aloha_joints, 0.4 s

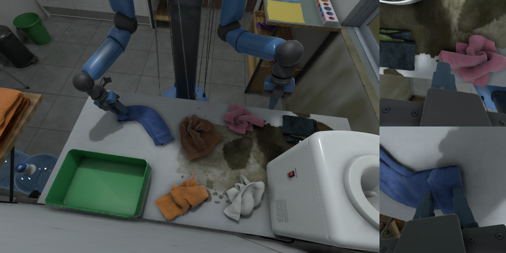R joints 17 1 84 18 -94 -28, 407 -247 791, -5 33 -94, 17 -93 -34, 33. L joints 35 -4 121 -2 -102 -46, 375 432 953, 18 17 -97, -15 -97 -20, 0. Torso joints 763. Base. Camera 823 145 1540, -45 -5 -89, -14 99 2
[0.607, -0.077, 2.106, -0.041, -1.778, -0.795, 0.00, 0.304, 0.014, 1.474, 0.308, -1.645, -0.482, 0.35, 0.763, 0.000, 0.000, 0.000]

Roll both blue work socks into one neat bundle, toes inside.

[0.607, -0.077, 2.106, -0.042, -1.778, -0.794, 0.00, 0.344, 0.052, 1.364, 0.349, -1.622, -0.538, 0.35, 0.763, 0.000, 0.000, 0.000]
